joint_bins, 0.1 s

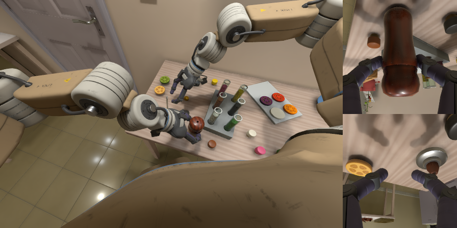R joints 102 40 -104 110 -51 9 -7, 405 -131 68, 9 48 -87, -98 18 0, 34, tips 0 -26 146, 0 25 146. L joints 83 -4 -83 114 -61 -22 18, 224 -152 93, 0 -67 -75, 100 -1 1, 42, tips 0 29 146, 0 -30 146. Torso joints 468. Base. Head -18 59. Camera 89 -22 471, 49 -15 -86, -30 -95 0

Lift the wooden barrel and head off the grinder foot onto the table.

128 128 128 128 128 128 128 70 128 128 128 128 128 128 126 128 127 127 129 127 126 55 128 128 128 128 128 128 128 128 128 128 128 128
